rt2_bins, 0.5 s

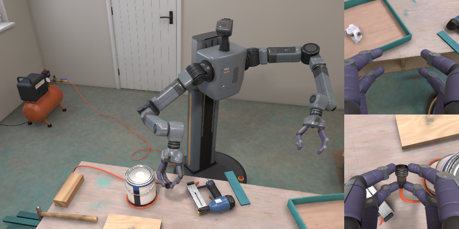R 489 -688 938, 31 -34 -89, -80 -60 -5, 21, tips 23 -19 175, 22 21 174, -22 11 175, -22 -14 175. L 731 31 996, 43 -60 -67, -81 -59 0, 78, tips 22 48 176, 22 -49 176, -22 -49 176, -22 49 176. Camera 1423 -1269 2047, -71 45 -54, 55 84 -1

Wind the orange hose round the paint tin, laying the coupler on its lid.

0 133 79 141 158 125 61 244 128 128 128 128 128 128 128 128 128 128 128 128 128 128 128 128 128 128 124 128 128 128 128 128 128 128 128 128 128 128 128
